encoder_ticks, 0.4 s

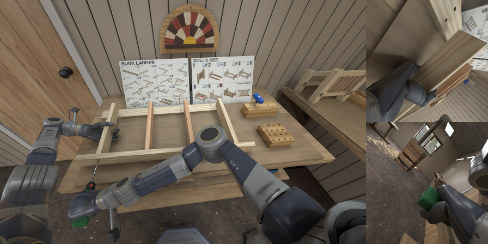R joints -23 70 -107 75 18 -11 49, 245 348 816, 7 46 -89, -20 88 44, 0, tips 19 35 124, 21 48 114, 5 38 111, -10 41 112, -24 55 105. L joints 40 67 -44 15 101 -105 53, 579 303 906, -5 -98 20, -24 21 95, 21, tips 27 -29 121, 21 -72 122, 4 -58 120, -12 -71 122, -27 -89 109. Torso joints 530. Base. Head -4 45. Camera 116 -1 1394, 70 -5 -71, -7 -100 0
1789,2845,834,2901,2254,1926,2611,0,19,35,124,21,48,114,5,38,111,-10,41,112,-24,55,105,2499,2810,1547,2217,3202,854,2652,21,27,-29,121,21,-72,122,4,-58,120,-12,-71,122,-27,-89,109,530,0,0,2048,2002,2559

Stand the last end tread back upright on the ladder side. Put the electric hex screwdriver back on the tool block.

1794,2868,811,2875,2284,1971,2630,0,15,54,118,19,34,105,5,37,111,-10,36,109,-23,48,103,2525,2789,1541,2276,3193,865,2692,6,24,-73,97,20,-49,117,4,-57,120,-12,-69,121,-28,-85,110,530,0,0,2048,2002,2559
